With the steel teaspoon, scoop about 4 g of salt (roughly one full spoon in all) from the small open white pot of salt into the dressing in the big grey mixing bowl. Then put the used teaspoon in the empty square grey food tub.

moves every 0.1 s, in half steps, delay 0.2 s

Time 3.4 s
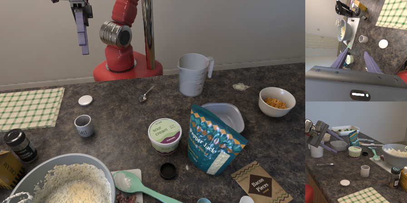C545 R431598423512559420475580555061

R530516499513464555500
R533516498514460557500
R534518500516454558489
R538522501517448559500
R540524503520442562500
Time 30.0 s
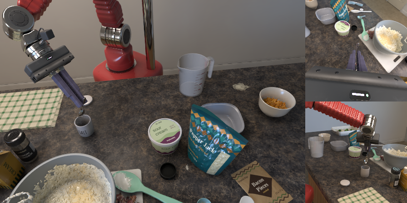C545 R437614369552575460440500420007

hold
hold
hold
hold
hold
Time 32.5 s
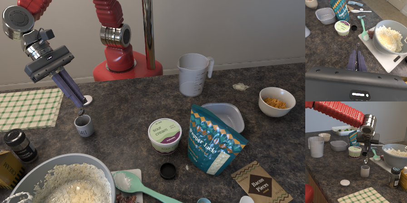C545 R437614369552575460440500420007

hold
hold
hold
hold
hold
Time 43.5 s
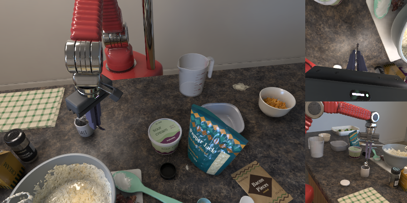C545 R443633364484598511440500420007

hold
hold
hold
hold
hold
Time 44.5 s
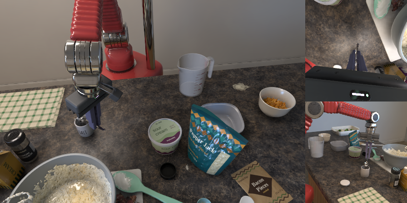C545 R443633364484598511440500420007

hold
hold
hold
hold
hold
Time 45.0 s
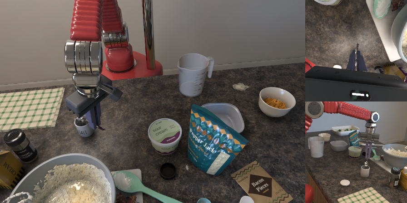C545 R443633364484598511440500420007

hold
hold
hold
hold
hold
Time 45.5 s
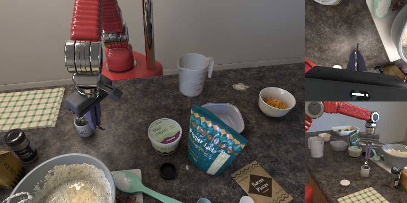C545 R443633364484598511440500420007

hold
hold
hold
hold
hold
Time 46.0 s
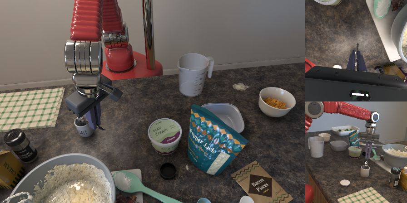C545 R443633364484598511440500420007

hold
hold
hold
hold
hold
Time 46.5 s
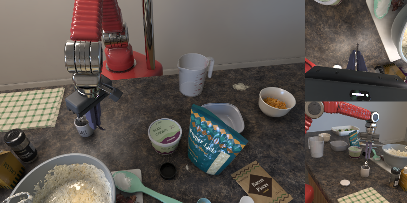C545 R443633364484598511440500420007

hold
hold
hold
hold
hold
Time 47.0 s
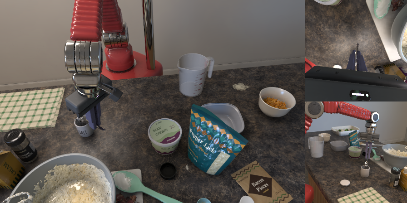C545 R443633364484598511440500420007

hold
hold
hold
hold
hold
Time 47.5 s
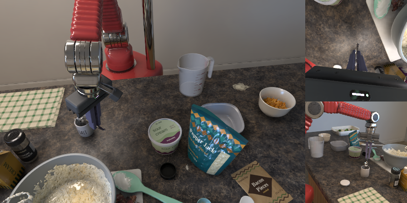C545 R443633364484598511440500420007

hold
hold
hold
hold
hold
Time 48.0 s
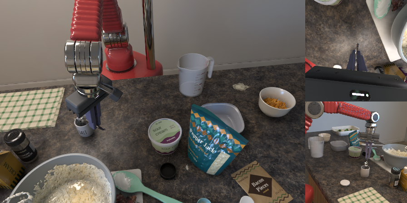C545 R443633364484598511440500420007

hold
hold
R507478499501492501500
R513458496501482504500
R518452493501474507500
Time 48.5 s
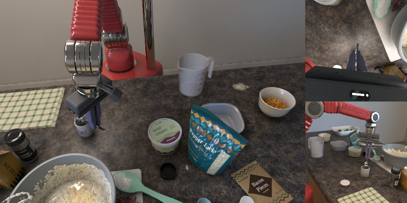C545 R443633364484598511440500420007

R521460490503468508500
R521470490503464508500
R518478490501462510500
R516478490500462511500
R517480491500464508500
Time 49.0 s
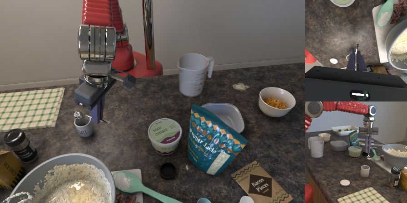C545 R447624362476597508462499408007

R513480493500464508500
R510480493499464510500
R508480494497464508500
R507482493497462508500
R504480493497462508500
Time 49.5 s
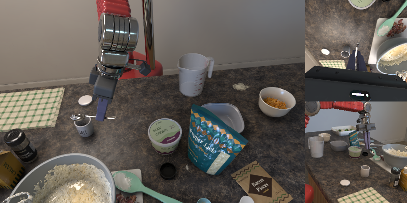C545 R451619360467595499493497400007

R501480493497464508500
R499480493494464509500
R500480489493464507500
R501478473493464504500
R501478453492466497500
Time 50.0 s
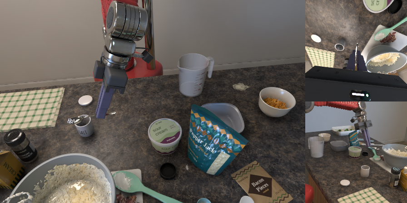C545 R452615358462591483531494405007

R507484431491476486500
R515486414490486476500
R517488412490496468500
R514488424490502465500
R511490435490504462500
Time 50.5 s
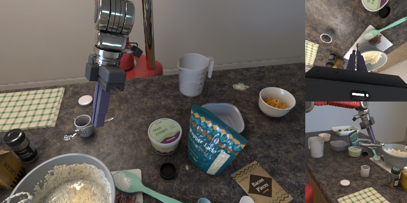C545 R453610343475591467552484416007

R508490446490506462500
R506490452490506462500
R506492455491508463500
R503492458490510465500
R503490463490510465500
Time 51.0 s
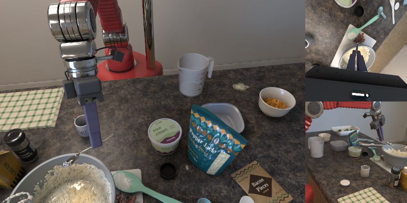C545 R456608326506591460540461417007

R500490472489512466500
R499492479487516468500
R499490484487520468500
R499492490489520469500
R496490493489522472500
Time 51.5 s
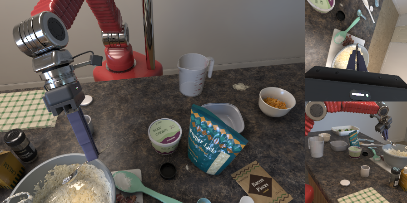C545 R456606317528581449515444419007

R494492494489522472500
R494490494489520472500
R493492493487520470500
R491490494487522470500
R490494496489522472500
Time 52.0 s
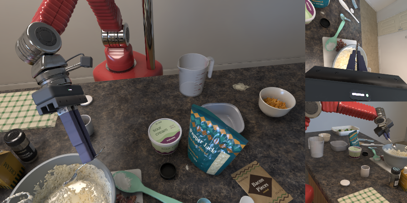C545 R455604314537566435483436425007

R490492496489520472500
R489494497489520472500
R489494497490522470500
R487494499489522472500
R489494497490518476500
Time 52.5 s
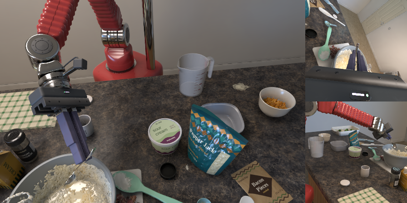C545 R452603313538547421452437439007

R490496499494512483500
R497498500497506492500
hold
hold
R500496500
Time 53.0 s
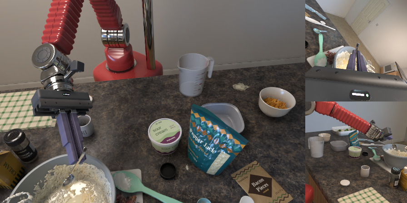C545 R449602312534535413433444452007

hold
hold
hold
hold
hold
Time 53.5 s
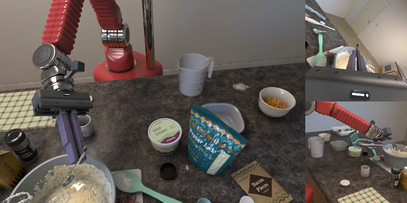C545 R449602312534534413433444452007

hold
hold
hold
hold
hold
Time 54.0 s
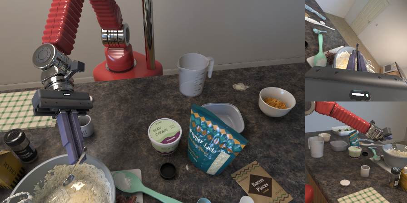C545 R449602312534534413433444452007

hold
hold
hold
hold
hold
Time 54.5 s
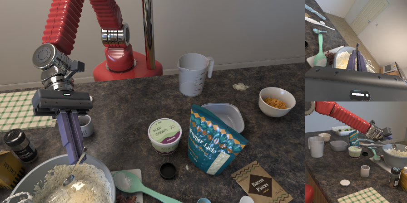C545 R449602312534534413433444452007

hold
hold
hold
hold
hold
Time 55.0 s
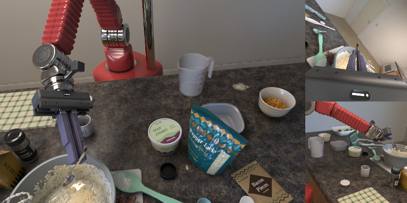C545 R449602312534534413433444452007

hold
hold
hold
hold
hold
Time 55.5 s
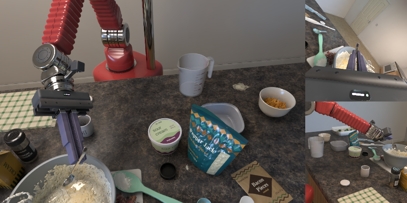C545 R449602312534534413433444452007

hold
hold
hold
hold
hold
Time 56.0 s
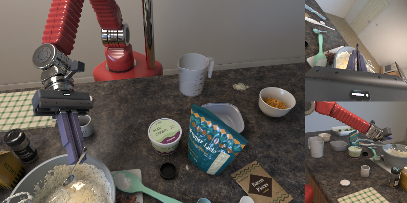C545 R449602312534534413433444452007

hold
hold
hold
hold
hold
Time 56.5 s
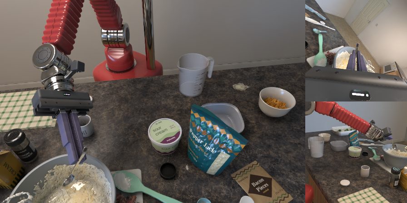C545 R449602312534534413433444452007

hold
hold
hold
hold
hold
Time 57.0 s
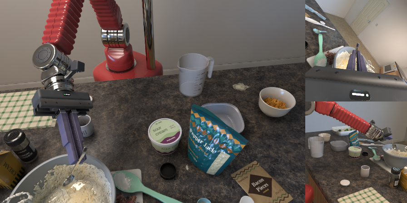C545 R449602312534534413433444452007

hold
hold
hold
hold
hold
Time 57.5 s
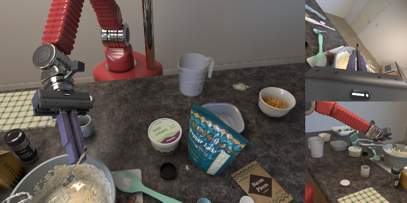C545 R449602312534534413433444452007

hold
hold
hold
R501496501
R511482508501494504500
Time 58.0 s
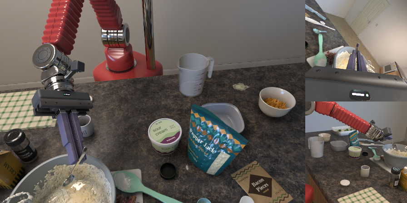C545 R449602312534534413433444452007

R524464515506488511500
R537452525507482518500
R547448535509478523500
R562456548511476523500
R575466561513476524500
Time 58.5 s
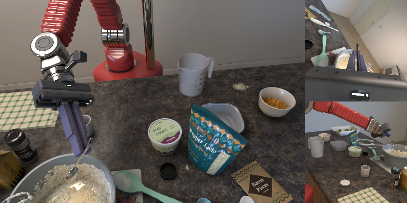C545 R454596315538540417441441445007

R585478568510476524500
R588484570510476524500
R588486570511476523500
R586486572510478521500
R586488572510478521500
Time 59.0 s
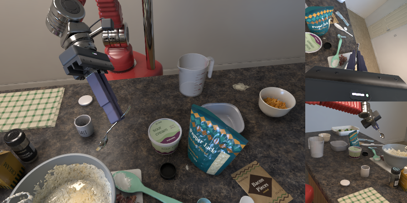C545 R474589331544557430469437429007

R586490572511478520500
R586494569510478518500
R586498569510480518500
R586502569509482517500
R586504569509482517500
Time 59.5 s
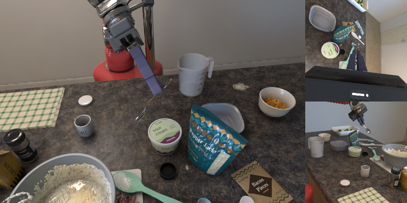C545 R498586350544571445496440420007

R588508568507482516500
R588508568507482516500
R588508568507482516500
R588508568509484514500
R586512566509484514500
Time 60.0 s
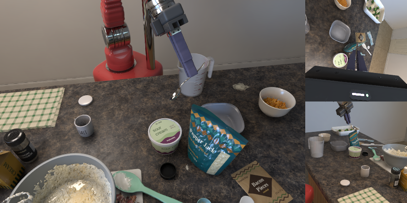C545 R521588369539581457518447417007

R585514565507482516500
R581532555507482516500
R575554541507484516500
R557578517507486513500
R537594494507490510500
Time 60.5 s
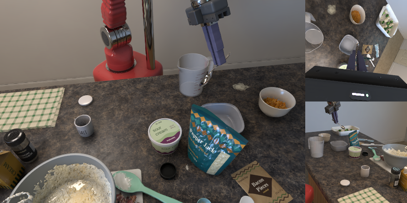C545 R544593386532589469539457418007

R520602477504492507500
R513602470503492506500
R506584472
R504562479500498503500
R501532490
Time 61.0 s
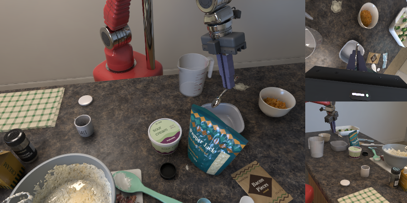C545 R554619384526594477550466420007

R500510497
hold
hold
hold
hold
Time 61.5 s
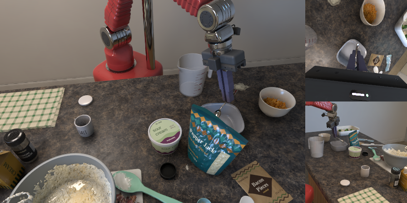C545 R555628381525594477551467421007

hold
hold
hold
hold
hold
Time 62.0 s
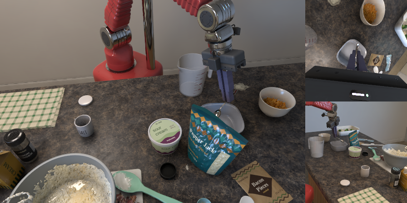C545 R554627381525594477551467421007

hold
hold
hold
hold
hold
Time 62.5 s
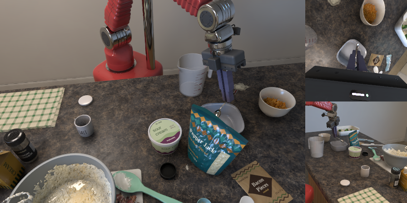C545 R554627381525594477551467421007

hold
hold
hold
hold
hold
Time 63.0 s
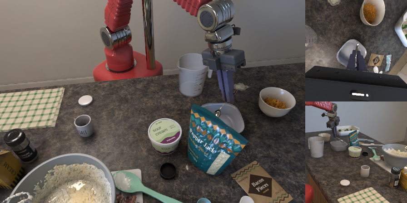C545 R554627381525594477551467421007

hold
hold
hold
hold
hold
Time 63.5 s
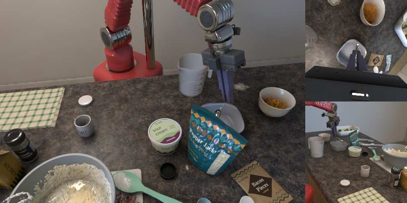C545 R554627381525594477551467421007

hold
hold
hold
hold
hold
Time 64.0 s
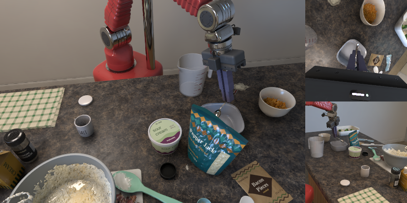C545 R554627381525594477551467421007

hold
hold
hold
hold
hold
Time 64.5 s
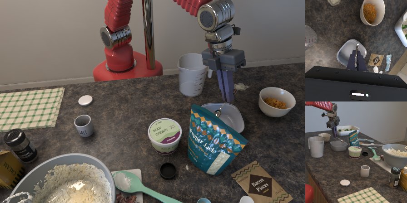C545 R554627381525594477551467421007

hold
hold
hold
hold
hold
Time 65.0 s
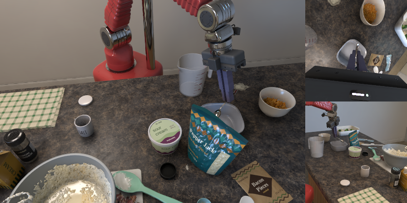C545 R554627381525594477551467421007

hold
hold
hold
hold
hold
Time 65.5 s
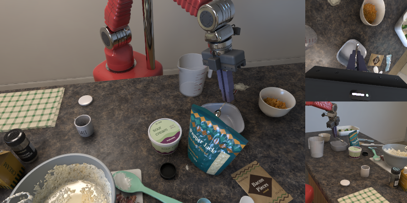C545 R554627381525594477551467421007

hold
hold
hold
hold
hold
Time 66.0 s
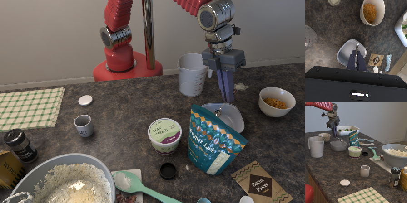C545 R554627381525594477551467421007

hold
hold
R500508497
R500518497497500503500
R501530496496500504500
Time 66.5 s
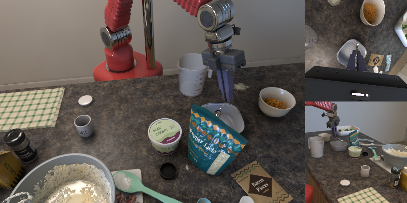C545 R554627381525594477551467421007

R501536496494500506500
R500542497493500507500
R500540497492500509500
R500540497492500509500
R500540497493500507500
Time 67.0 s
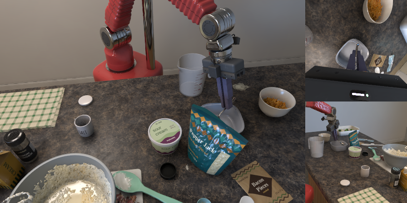C545 R554636380521594473553466422007

R499532499494500506500
R500520500494500506519
R500510500
hold
hold
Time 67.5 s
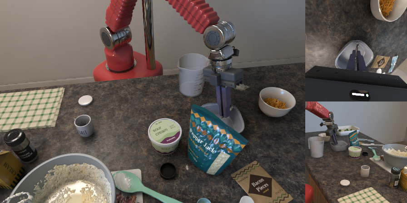C545 R554646379515593467555465424007

hold
hold
hold
hold
hold
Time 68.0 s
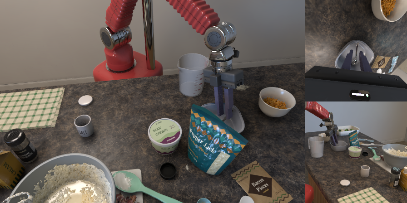C545 R554646379514593467555465424026

R496480507
R493458516500500500510
R489438523
R485428530500500500519
R480420534
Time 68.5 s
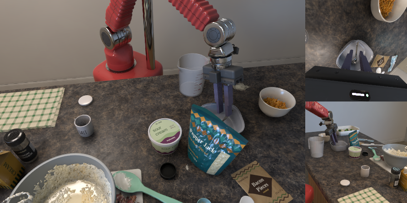C545 R554642381514593467555465424026

R479422535500500500529
R476424535
R476428535501500501524
R480440528
R487456521
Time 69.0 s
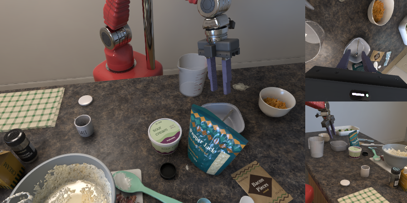C545 R548623390515593466555464425049

R493476513
hold
hold
hold
hold
